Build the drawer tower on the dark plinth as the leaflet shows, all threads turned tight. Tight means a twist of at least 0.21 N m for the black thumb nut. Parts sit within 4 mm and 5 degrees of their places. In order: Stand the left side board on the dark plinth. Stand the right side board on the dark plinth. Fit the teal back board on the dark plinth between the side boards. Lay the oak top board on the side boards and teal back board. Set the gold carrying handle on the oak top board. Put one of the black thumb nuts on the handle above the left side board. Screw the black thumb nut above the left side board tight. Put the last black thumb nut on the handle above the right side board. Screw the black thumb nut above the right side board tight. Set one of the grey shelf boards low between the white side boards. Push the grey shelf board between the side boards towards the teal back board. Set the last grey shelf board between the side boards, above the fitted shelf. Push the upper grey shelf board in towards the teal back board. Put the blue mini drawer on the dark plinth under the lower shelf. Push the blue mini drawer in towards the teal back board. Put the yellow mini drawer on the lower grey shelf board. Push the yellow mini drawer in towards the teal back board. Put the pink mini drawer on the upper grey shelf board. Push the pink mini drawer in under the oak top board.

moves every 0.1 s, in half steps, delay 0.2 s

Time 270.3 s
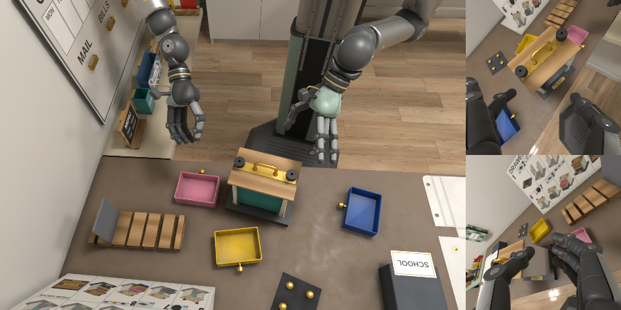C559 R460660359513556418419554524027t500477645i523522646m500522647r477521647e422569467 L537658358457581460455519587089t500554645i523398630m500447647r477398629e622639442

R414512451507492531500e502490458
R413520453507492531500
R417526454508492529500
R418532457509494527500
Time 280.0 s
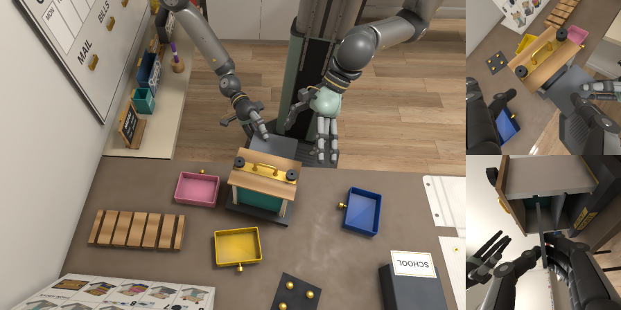C559 R517689377546508412498600508000t500490644i523507646m500507647r477507646e452619458 L537658358457581460455519587089t500554645i523398630m500447647r477398629e622639441

R502498501
hold
hold
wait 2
R502498494498502499500
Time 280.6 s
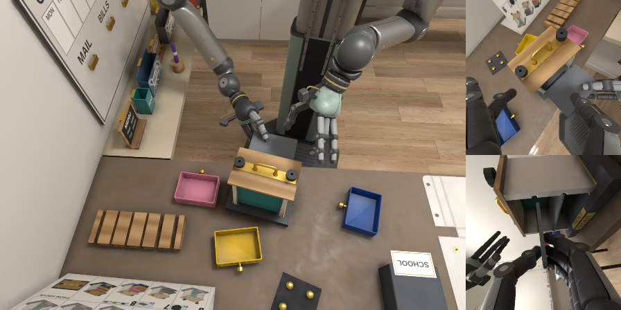C559 R517689377547509412497600509000t500490644i523507646m500507647r477507646e451618458 L537658358457581460455519587089t500554645i523398630m500447647r477398629e622639441

R500496489
R499496487
R497496486
R499498487
R498498488
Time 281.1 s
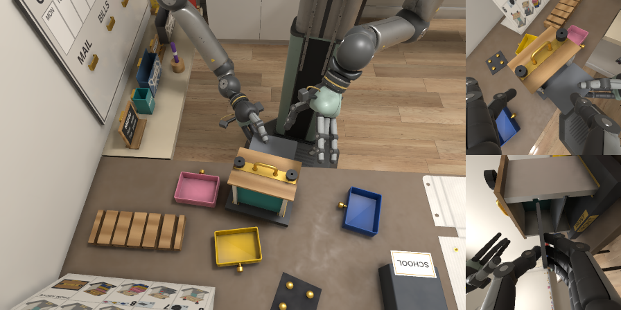C559 R516688374546508412498600508000t500490644i523507646m500507647r477507646e452618457 L537658358457581460455519587089t500554645i523398630m500447647r477398629e622639441

hold
R500498500
hold
hold
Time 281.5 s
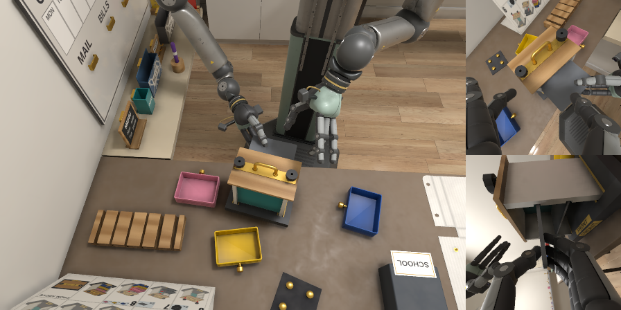C559 R516688372546508412498600508000t500490644i523507646m500507647r477507646e452618456 L537658358457581460455519587089t500554645i523398630m500447647r477398629e622639441

R497500486
R494500472
R491498462
R488498459
